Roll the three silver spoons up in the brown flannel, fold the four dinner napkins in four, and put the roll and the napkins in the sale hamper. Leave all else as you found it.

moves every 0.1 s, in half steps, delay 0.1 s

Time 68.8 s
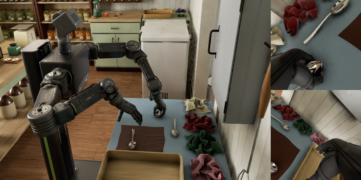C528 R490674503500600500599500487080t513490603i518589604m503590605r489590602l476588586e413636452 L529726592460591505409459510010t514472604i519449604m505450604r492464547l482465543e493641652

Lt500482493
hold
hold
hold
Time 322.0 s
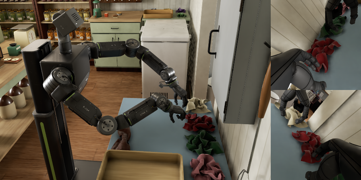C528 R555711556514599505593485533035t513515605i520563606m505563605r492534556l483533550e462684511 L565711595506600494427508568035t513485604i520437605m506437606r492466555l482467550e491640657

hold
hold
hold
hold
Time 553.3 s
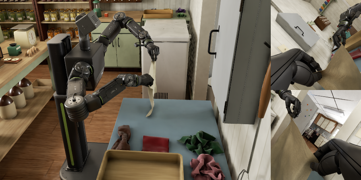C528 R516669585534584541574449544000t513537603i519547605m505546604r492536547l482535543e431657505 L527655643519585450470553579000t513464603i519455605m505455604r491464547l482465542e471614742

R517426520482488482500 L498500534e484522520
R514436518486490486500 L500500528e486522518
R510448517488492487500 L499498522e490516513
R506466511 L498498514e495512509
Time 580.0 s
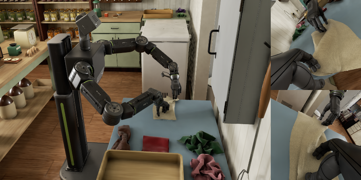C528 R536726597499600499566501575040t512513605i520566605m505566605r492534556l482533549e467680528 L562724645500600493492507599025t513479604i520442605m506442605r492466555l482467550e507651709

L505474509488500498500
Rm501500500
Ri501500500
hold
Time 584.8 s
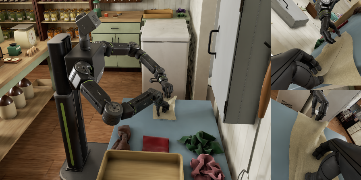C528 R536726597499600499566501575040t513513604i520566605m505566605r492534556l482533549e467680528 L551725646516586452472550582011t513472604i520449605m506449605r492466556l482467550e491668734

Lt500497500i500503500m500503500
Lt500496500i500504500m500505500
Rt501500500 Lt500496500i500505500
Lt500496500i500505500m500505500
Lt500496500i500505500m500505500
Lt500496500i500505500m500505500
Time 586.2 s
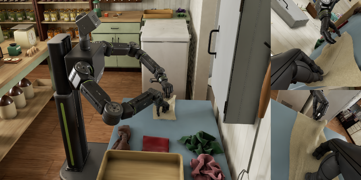C528 R536726597499600499566501575040t513513604i520566605m505566605r492534556l482533549e467680528 L551725646516586452472550582000t512468606i520461605m505459607r492466555l482467550e491668734

Lr500500498l501500498
Lr500500498
Lr500500498l500500498
Lr500500498l500500498
Lr500500498
L498498500r500500498l500500498
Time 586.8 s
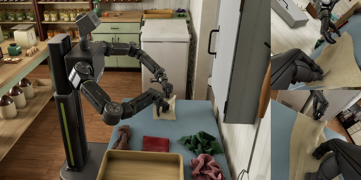C528 R536726597499600499566501575040t513513604i520566605m505566605r492534556l482533549e467680528 L551725646516586452472550582000t512467606i520460605m507459607r492466550l482467545e491668734

L498494502500502500500r500499498l500499498
L496488503
L495480505498504498500
L491478505496504499500i498507497r499499499l500499499
L489478506496506497500
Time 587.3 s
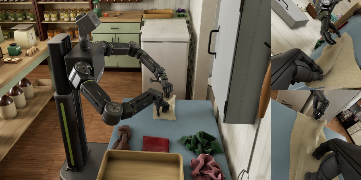C528 R536726597499600499566501575040t513513604i520566605m505566605r492534556l482533549e467680528 L551724646516586452473550582000t512467606i520459605m507459607r492466548l482466543e491668734

L487482506496506497500
Rt500500501 L483486506494508497500r500499499l500499500
L477490509494508499500
L471494510492508499500
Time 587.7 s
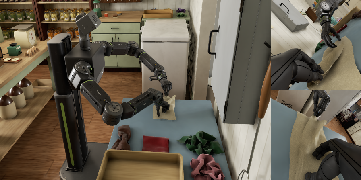C528 R536726597499600499566501575040t513513605i520566605m505566605r492534556l482533549e467680528 L549721647515585449476553581000t512467606i520460605m507459607r491465547l482465543e490667736

L467496510492510497500
Rt500499500 L465498511492510497500
Rt500499499 L467498510492510497500
L469502508492508499500
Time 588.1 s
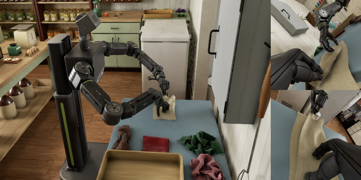C528 R536726597499600499566501575040t513513605i520566605m505566605r492534556l482533549e467679528 L544720649514582445481557580000t512467606i520460605m507459607r491464547l482465543e487669739

L471506508490508499500
L473510508492508499500
L475514507492508499500
L476516505492508499500
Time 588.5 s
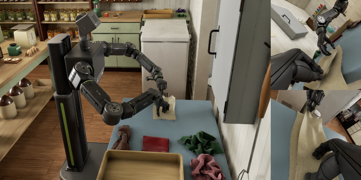C528 R536726597499600499566501575040t513513604i520566605m505566605r492534556l482533549e467680528 L540721650512580441484560578000t512467606i520460605m507459607r491464547l482465543e484671741

L478518505492508499500
L482518504494506499500
L486514502496504499500
hold
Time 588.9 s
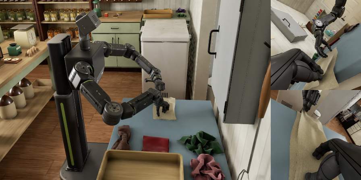C528 R536726597499600499566501575040t513513604i520566605m505566605r492534556l482533549e467680528 L537724651510577437488564576000t512467606i520460605m507459607r491464547l482465543e482674741

hold
L496500501
hold
hold
hold
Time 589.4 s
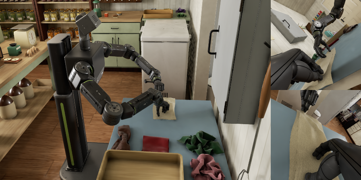C528 R536726597499600499566501575040t513513604i520566605m505566605r492534556l482533549e467680528 L536725651510577437489564576000t512467606i520460605m507459607r491464547l482465543e481675741

Ri500499500 Lt502484495i498506498m497508496
Lt501489496i499502499m498504497r500500501l500500501
L498500500t501498498i500496500m499497498r500501505l500501503
Ri501500500 Lt501503499i499492501m501493499l501502506
Lt501504499i501489502m500493499r500502507
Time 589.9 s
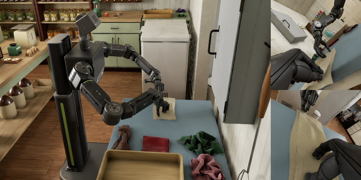C528 R536726597499600499566501575040t513513604i520565605m505566605r492534556l482533549e467680528 L536725651510577437489564576000t512467605i520460605m505458606r492465548l481465544e481675741

Li500488501
Lm500498500l500501502
Li500496500r500500501l500500501
Lt500502500i500499499m500498500l500500501
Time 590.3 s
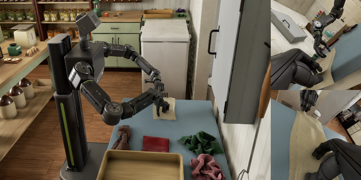C528 R536726597499600499566501575040t513513604i521566605m505566605r492534556l482533549e467680528 L536725651510577437489564576007t513470604i520450607m505451605r492467555l482467549e481675741

Ri499500500 L498500498t500502500
L496500499t500503500i500499499m500497500
L496502501t500504500i500497500m500496500
Li500497500
L496500501t500505500i500496500m500495500
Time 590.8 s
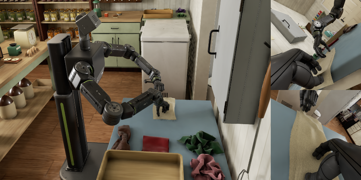C528 R536726597499600499566501575040t513513604i520566605m505566605r492534556l482533549e467680528 L536725651510577437489564576013t513473604i520448606m505448605r492467555l482467550e481675741

L496500503t500503500m500497500
L497500506498502500500t500504500i500496500m500496500
L498500512496502499500
L501500522494504499500t500504500i500497500m500497500
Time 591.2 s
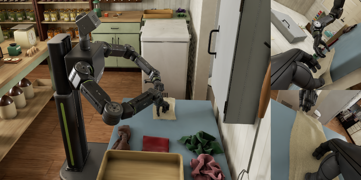C528 R536726597499600499566501575040t513513604i520566605m505566605r492534556l482533549e467680528 L535725651510577436489564576022t513478604i520444606m505443605r492467555l482467550e481675741

Rm501500500 L502500528492504499500
L502500530490504499500t500504500i500497500m500497500
L504502528490506499500i500497500
Ri501500500m499500500 L507504523488506498500t500503500i500497500m500497500
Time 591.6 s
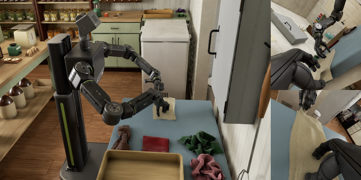C528 R536726597499600499566501575040t513513604i520566605m506566605r492534556l482533549e467680528 L536726655508574433490567573029t513481604i520440606m505440605r492467555l482467550e480676742

Rm499500500 L513506519488508498500i500497500m500497500
L518512516488510498500t500502500
L524512511488510500500t500502500i500498500m500498500
L525512507490508499500
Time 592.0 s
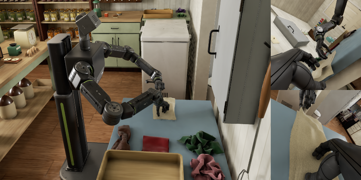C528 R536726597499600499566501575040t513513604i520566605m505565605r492534556l482533549e467680528 L537726658506570428494572569035t512484604i520437606m505437605r492467555l482467550e480678740

Rt500501500 L526510501492506499500
Ri499500500 L524510495
L525508489
L524506481
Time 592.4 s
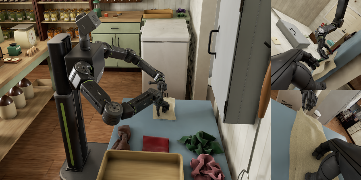C528 R536726597499600499566501575040t513513604i520566605m505565605r492534556l482533549e467680528 L541728659504566425497575566037t512485604i520436606m505436605r492467555l482467550e484681735

L523504475
L519502475
L513500478
Rm500501501 L508500485500500500500
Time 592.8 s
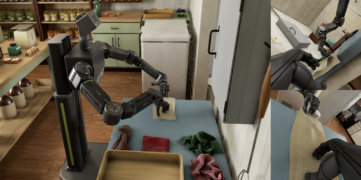C528 R536726597499600499566501575040t513513604i520566605m505565605r492534556l482533549e467680528 L545729656503566425497576565037t512485604i520436606m505436605r492467555l482467550e487683731

hold
L499500496
hold
hold
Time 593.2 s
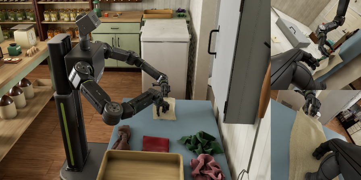C528 R536726597499600499566501575040t513513604i520566605m505566606r492534556l482533549e467680528 L546729654503566425497576565037t512485604i520436606m505436605r492467555l482467550e488683729

hold
Rm501501500 L497498494
L497498490
L496498484
Rm500501500 L496498484
L496500482
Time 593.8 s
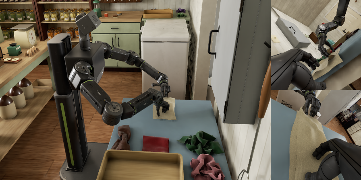C528 R536726597499600499566501575040t513513604i520566605m506566605r492534556l482533549e467680528 L546729653503566425497576565037t512485604i520436606m505436605r492467555l482467550e488684729

Rt500499500 L496500482
L496500482
L496498482
Ri501500500 L496498484
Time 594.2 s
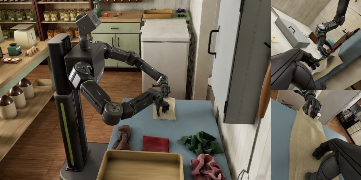C528 R536726597499600499566501575040t513513604i520566605m506566605r492534556l482533549e467680528 L546730650503566425497576565037t512485604i520436606m505436605r492467555l482467550e488684728

L496498484
L498500484
L496500484
Rm499501500 L496500484
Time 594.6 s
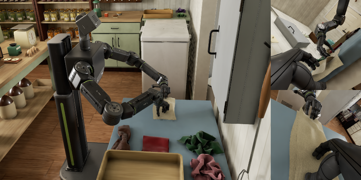C528 R536726597499600499566501575040t513513604i520566605m506566605r492534556l482533549e467680528 L545730648503566425497576565037t512485604i520436606m505436605r492467555l482467550e489684727

L496496486t500498500i500502500m500501500
L497492490t501493499i500504499m500503499r500500499l500500499
L497488496t500497500i500504500m500504500r500499500l500501500
Rt500500501i499500500m500500501 L498484500t500496500m500502500
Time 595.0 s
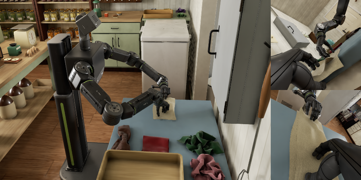C528 R536726597499600499566501575040t513513604i520566605m505566605r492534556l482533549e467680528 L545729646503566425497576565034t513483604i520437605m505437605r492467555l482467550e489685727

L498484502t500493499i500504499m500504499r500499498l500500499
L498482502t501489498i499506499m500505499l501500498
Rm501500500 L499484504t501490498i499506499m500505499
L498482502t500497500i500502500m500502500r500500498l501499498
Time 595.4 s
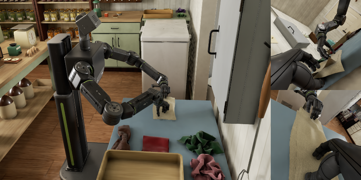C528 R536726597499600499566501575040t513513605i519566605m505566606r492534556l482533549e467680528 L545727646503566425497575566022t513476603i520443605m505441604r492465554l482467549e489684728

L498484502t500498500i500502500m500502500r500500498l501500498
Rt500500499 L498486500t500498500m500502500r500500498l500500498
L498490500t500496499i500503500m500503500r500500498l500500498
Lt500497500r500500498
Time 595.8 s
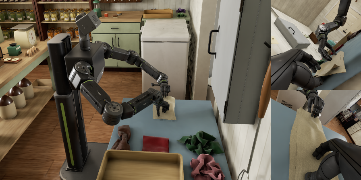C528 R536726597499600499566501575040t513513605i519566605m506566605r492534556l482533549e467680528 L545725646503566425497575566015t513473603i519446605m505445604r492466551l483467546e489682729

L498496498t500497500i500502500m500502500r500500498l500499499
Lt499506502i501498501m500499501r499500500l500500501
Lt500504501r500501506l500500505
L498498498t500498500i500501500m500501500r500500505l500501504
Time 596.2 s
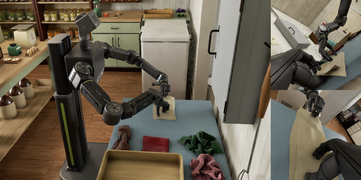C528 R536726597499600499566501575040t513513604i519566605m506566605r492534556l482533549e467680528 L545724646503566425497576565013t513472604i520447605m505446605r491466550l482467545e489682729

Rm499500500 Lt500500501i500501500m500502500r500500504l500500504
Lt500497499i500502499l500500501
Lt500502500i500501500r500500501
Lt500502500
Ri501500500 Lt500502501i500499501
Lt500497500i500504500m500504500
Rm500501500 Lt500496500i500505500
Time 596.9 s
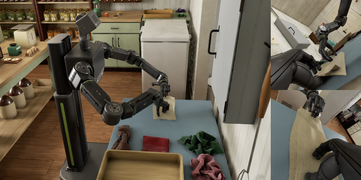C528 R536726597499600499566501575040t513513604i520566605m505566605r492534556l482533549e467680528 L545724646503566425497576565013t513473604i520448605m505448605r492466555l482467550e489682729

Rm501501500 Lt500495500i500506500m500504500
Lt500496500i500505500m500505500
Lt500496500i500505500
Lt500496500i500506499m500505500
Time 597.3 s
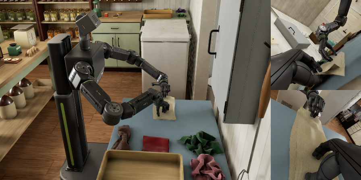C528 R536726597499600499566501575040t513513604i520566605m505566605r492534556l482533549e467680528 L545724646503566425497576565003t513468604i520454606m505453605r492466555l482467550e489682729

Lt500495500i500506499m500505500
Lt500494499i499506498m500506499
Lt500497499m500507499
Lt500492498i498504499m499504498
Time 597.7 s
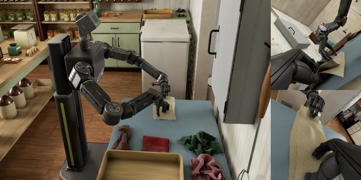C528 R536726597499600499566501575040t513513604i520566605m506566605r492534556l482533549e467680528 L545724646503566425497576565000t513469606i521457606m506456607r492466555l482467550e489682729

Ri499500500 Lt501486496i498505498m499505497r500500499l501500499
Lt501482494i497507497m499507495r500500497l501500498
Rm499500500 Lm499507496
Ll501500498
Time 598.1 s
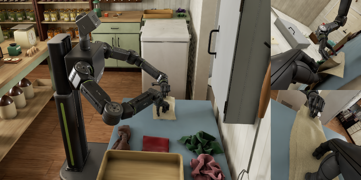C528 R536726597499600499566501575040t513513604i520566605m506566605r492534556l482533549e467680528 L545724646503566425497576565000t513469606i521457606m506456606r492466554l482467548e489682729

Rt500500501 Lr500500498l500500498
Lr500500498
Rm500500501 Lr500500498l500500498
Ri501500500 Lr500500498
Rm501500500 Lr500500498l500499498
L498494498502500500500r500500498
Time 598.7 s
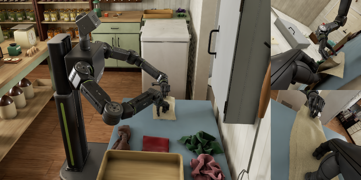C528 R536726597499600499566501575040t513513605i520566605m505566606r492534556l482533549e467679528 L545724646503566425497576565000t512468606i520457606m505456606r492466550l482467545e489682729

L498488498504502499500r500499498l500499498
Rt500499499 L497478496508502499500
L497470494510504501500l500499499
L497464492512504500500r500499499
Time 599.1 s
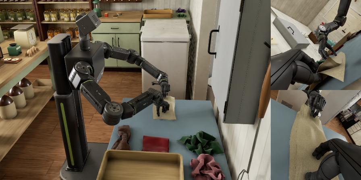C528 R536726597499600499566501575040t513513605i520566605m506566605r492534556l482533549e467679528 L545723646503567426498574567000t512468606i520457606m505456606r492466548l482466543e489681730

L497462490512504500500
L496460486514506500500
Ri499500500 L496460482514504500500r499499499
Rm499500500 L495460476516506500500
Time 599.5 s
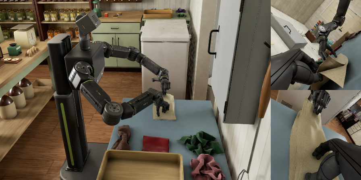C528 R536726597499600499566501575040t513512604i520566605m506566605r492534556l482533549e467680528 L545717644501572431499569572000t512468606i520457606m505456606r492465547l482465543e490676731

Rt500501500 L496460468516504500500
L495460464518504500500
L495462460518504500500
R498492498 L493466459518504500500
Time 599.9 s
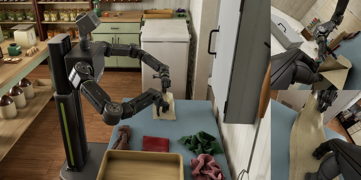C528 R536726597499600499566501575040t513513604i519566605m505566605r492534556l482533549e467680528 L544712640499578437501563578000t512468606i520457606m505456606r491464547l482465543e493670731

R497482496 L492470457520506499500
R497468492m501500500 L492472455520506499500
R496456486i501500500 L494472454522506499500
R495452476502502498500t500499500 L494476452522504499500
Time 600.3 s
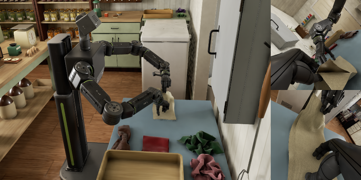C528 R535724597499600499566501575040t513513604i519566605m505566605r492534556l482533549e467679528 L543708634498584446503554584000t512468606i520457606m505456606r491464547l482465543e497664728

R498454466502504498500m500501500 L492480451522504499500e531444458
R499458450503508496500 L492484451524504497500
R501462431505512495500i500501500 L492488451524502497500
R503466417507516493500 L493490448526502497500
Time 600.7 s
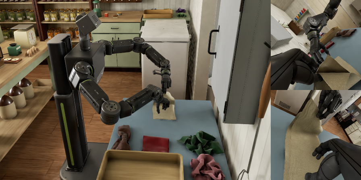C528 R536717591501600500568499574041t513513604i520566605m505566605r492534556l482533549e465676524 L542705627497590456505544590000t512468606i520457606m505456606r491464547l482465543e502656722

R504470407509518491500 L491492447526502499500
R506472404507520491500 L491492447528502498500
R508474406505522493500t500499500 L491494447528502498500
R507474414503522496500 L491498447528502496500
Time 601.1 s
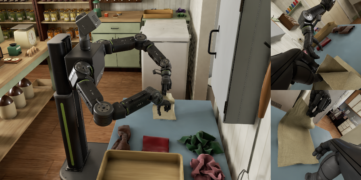C528 R537712578505600504574493567041t513512604i520566605m505566605r492534556l482533549e457673518 L542704619497595469507531595000t512468606i520457606m505456606r491464547l482465543e506647713

R506476423502524498500i500501500m500501500 L493504444528500496500
R503476429502524498500 L492512441528500496500
R501478433500526500500t500499500 L490520439528500496500
R503480443500524500500 L491522445526500497500
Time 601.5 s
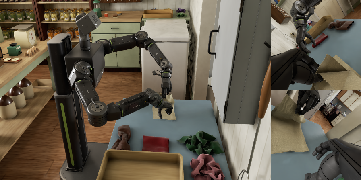C528 R538709565507600505582491557043t512512604i520567605m505567605r492534556l482533549e451670514 L541705611498599483508517598000t512469606i520457606m505456606r491464547l482465543e508639701

R502484453500520500500 L492522453522500497500
R502488469500514500500 L494516469
L496508482508500499500
R499496494
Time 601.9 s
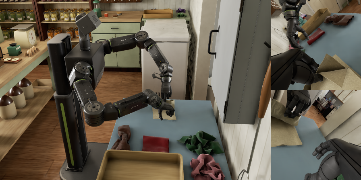C528 R538707558508600505587491548043t512511604i520567605m505567605r492534556l482533549e448668512 L540709604499600494508506600000t512469606i520457606m505456606r491464547l482465543e509636688

hold
hold
L498498502
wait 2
L499498504
hold
L499500504
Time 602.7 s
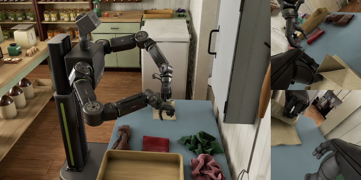C528 R538707557508600505588491548043t512511604i520567605m505567605r492534556l482533549e448668512 L540709603500600495508505600000t512469606i520457606m505456606r491464547l482465543e509635686

hold
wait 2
L497504494508500499500e500502482
L496510484518500498500e500502456
L494520471530500498500e497506430
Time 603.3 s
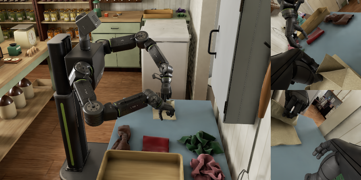C528 R538707558508600505588491548043t512511604i520567605m505567605r492534556l482533549e448668512 L540709603500600496508504600000t512469606i520457606m505456606r491464547l482465543e509635686

L493528463536500497500e494510410
L493532459540500497500e491522402
L493532461538500495500e489528403
L493534463536500495500e484536411
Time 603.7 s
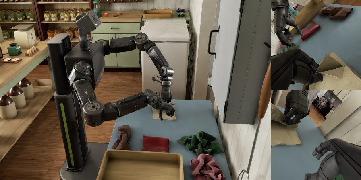C528 R538707557508600505588491548043t512511604i520567605m505567605r492534556l482533549e448668512 L539713599500599512508488599000t512469606i520457606m505456606r491464547l482465543e509636675

L494534467534500496500e483544414
Re502494500 L494534471532500496500e479550420
L494534472530500496500e477556428
L495530478524498497500
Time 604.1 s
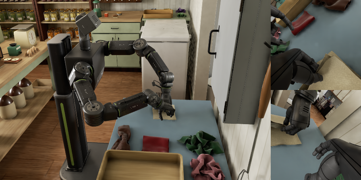C528 R538707558508600505588491548043t512511604i520567605m505567605r492534556l482533549e448668512 L539718594502595531508469595000t512469606i520457606m505456606r491464547l482465543e506642662

L496526484518498498500
L497516490512500498500
hold
hold
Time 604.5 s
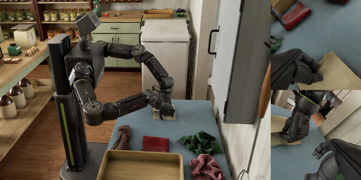C528 R538707558508600505588491548043t512511604i520567605m505567605r492534556l482533549e448667512 L538723591503591541507459591000t512469606i520457606m505456606r491464547l482465543e504648653

hold
hold
hold
L496498503496498499500t502485495i498507498m500506497r500500501
L498498500492498499500t501490497i499504499m500503498r500501503l501501502e508508517
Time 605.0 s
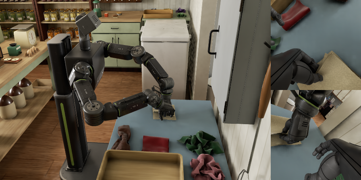C528 R538707558508600505588491548043t512511604i520567605m505567605r492534556l482533549e448667512 L538723591503591542507458590000t512469606i520457606m505456606r491464547l482465543e503649652

L498500500486498500500t501500499i500496500m500496499r500502507l500501504
L498500500484498500500t501498499i500499499m500499499r500501505l500501504
Re502502502 L498502498480498501500t501503499i500491500m500494499l500501503e515518534
L497500496478498501500t501499499i500494499m500498500r500500502l500500501
